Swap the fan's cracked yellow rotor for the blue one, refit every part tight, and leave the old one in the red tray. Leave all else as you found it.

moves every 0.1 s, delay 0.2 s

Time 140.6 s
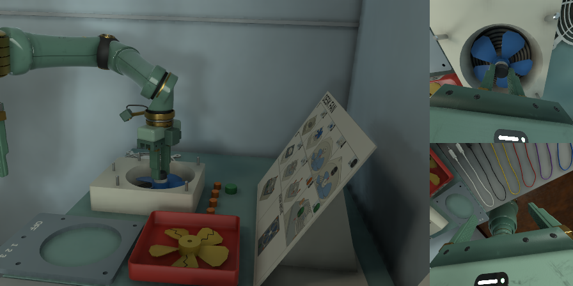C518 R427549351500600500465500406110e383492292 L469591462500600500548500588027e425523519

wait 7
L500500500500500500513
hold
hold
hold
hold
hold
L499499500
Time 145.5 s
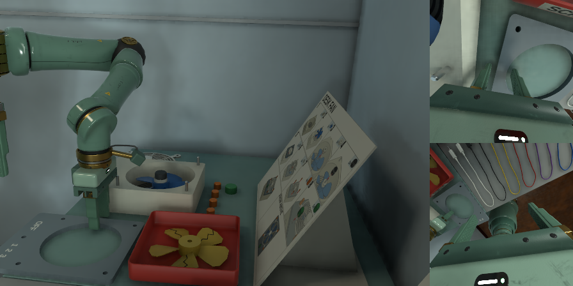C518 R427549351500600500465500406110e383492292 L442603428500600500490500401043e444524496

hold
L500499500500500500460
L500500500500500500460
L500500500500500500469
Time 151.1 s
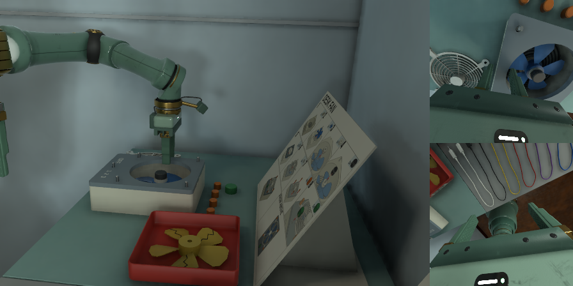C518 R427549351500600500465500406110e383492292 L471588483499600500489500401035e414521526

L483487526500500500523
Re501500500 L477499535e465511514
L475510538e462514512
Re501501500 L475516538e461514510
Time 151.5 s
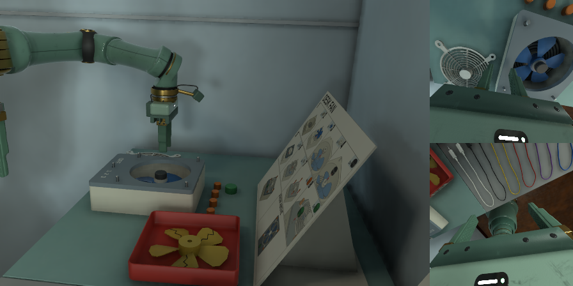C518 R427549351500600500465500406110e383492292 L465582493500600500489500401058e403522531

L475517538e464511506
L477517534e467509505
L480516530e473509502
L485512523
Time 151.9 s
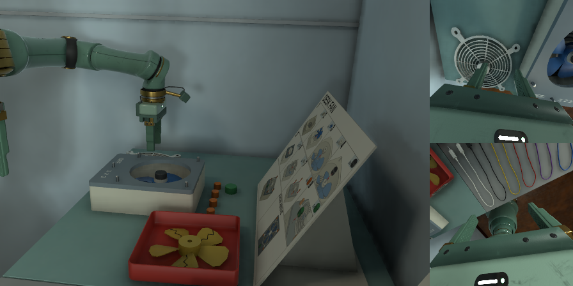C518 R427549351500600500465500406110e383492292 L457588507500600500489500401058e388528535

L490508516
L494504508
hold
hold
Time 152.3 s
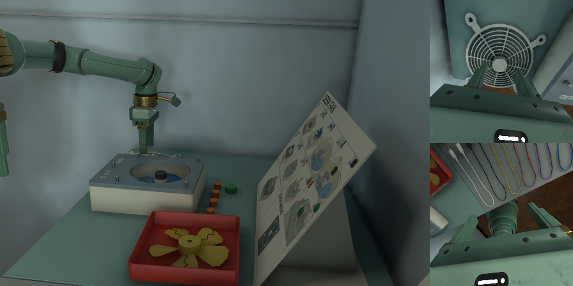C518 R427549351500600500465500406110e383492292 L451593517500600500489500401058e381530535

hold
hold
L499509500500500499500
L499519500
L500520500
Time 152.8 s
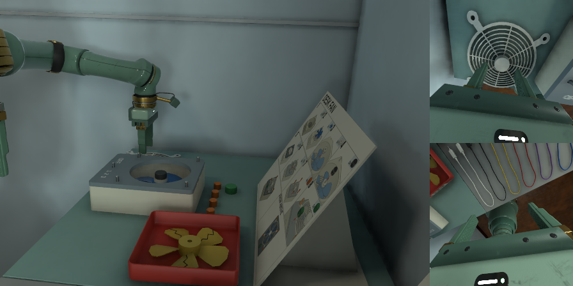C518 R427549351500600500465500406110e383492292 L451594517500600500489500401058e381530535

L500516500
L500511500
L499506500
hold
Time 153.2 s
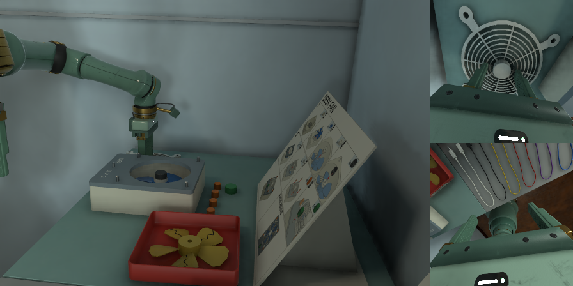C518 R427549351500600500465500406110e383492292 L451602517500600500489500401058e383530535

hold
hold
L500500500500500500460
L500500500500500500460
L500500500500500500460
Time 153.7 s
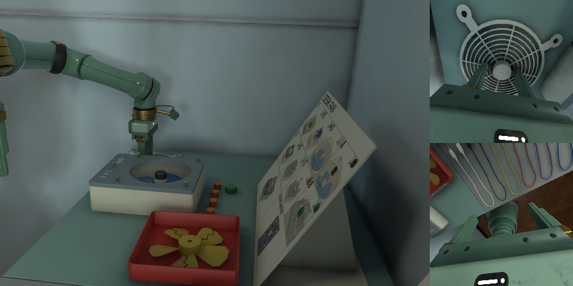C518 R427549351500600500465500406110e383492292 L451602517500600500489500401043e383530535

L499500500500500500490
L499500500500500500490e498502500
L500500500500500500490e499502500
Le500501500
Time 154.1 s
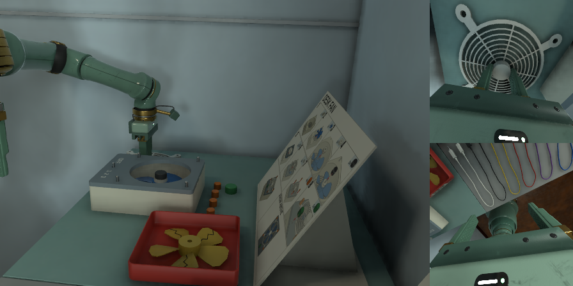C518 R427549351500600500465500406110e383492292 L451602517500600500489500401036e382530535

hold
hold
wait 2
L499488499
L500475498
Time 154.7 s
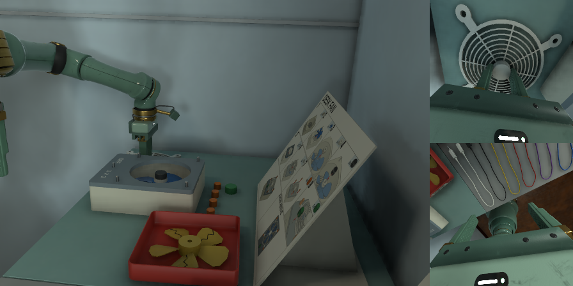C518 R427549351500600500465500406110e383492292 L451602517500600500489500401036e382531535

L501463496e498496501
L503455492e503495501
L507456482e512492501
Re500500501 L510463471e521489499
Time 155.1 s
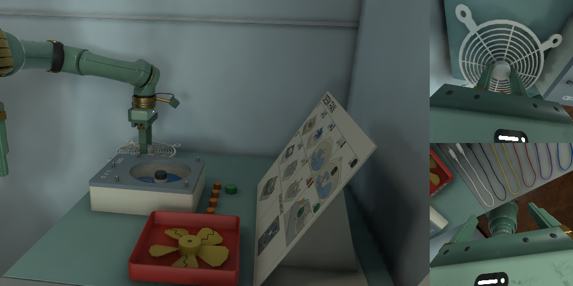C518 R427549351500600500465500406110e383492292 L452588515501600500489500401036e381529535

L514477460e530489497
L517489453e537490495
L519494450
L518495449
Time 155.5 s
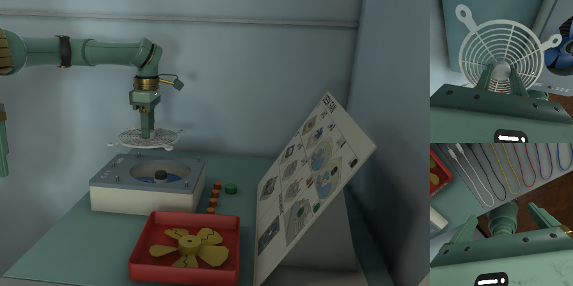C518 R427549351500600500465500406110e383492292 L457577499500600500489500401036e393524534

L518495449
L518495450
L516495453
L514496459
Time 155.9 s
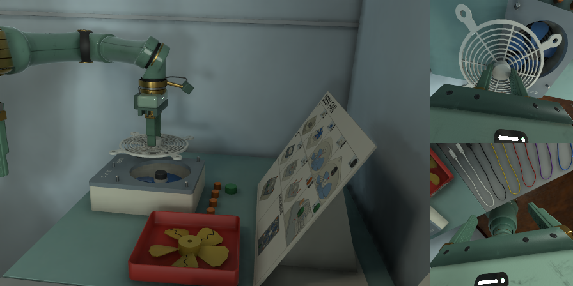C518 R427549351500600500465500406110e383492292 L464576477500600501489501401036e412520527

L511497469
L508497478
L504498488
hold
